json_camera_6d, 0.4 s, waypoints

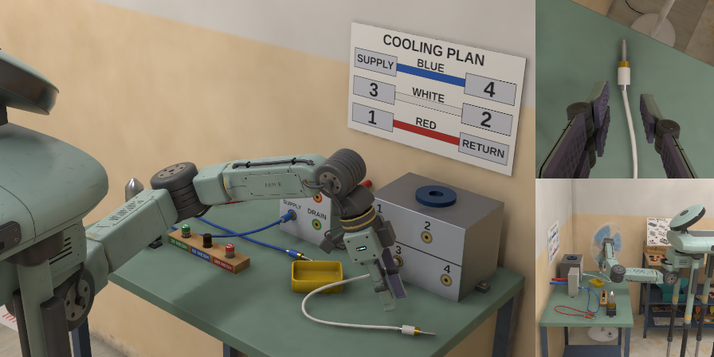R 217 208 1552, 38 88 28, -29 40 -87, 30. Base. Camera 917, 0 -91 -42
{"arm": {"position": [0.217, 0.208, 1.552], "rotation": [0.879, -0.251, -0.406, -0.288, 0.400, -0.870], "gripper": 0.030}, "base": [0.000, 0.000, 0.000]}

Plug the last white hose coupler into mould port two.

{"arm": {"position": [0.242, 0.251, 1.564], "rotation": [0.939, -0.073, -0.336, -0.280, 0.403, -0.871], "gripper": 0.030}, "base": [0.000, 0.000, 0.000]}
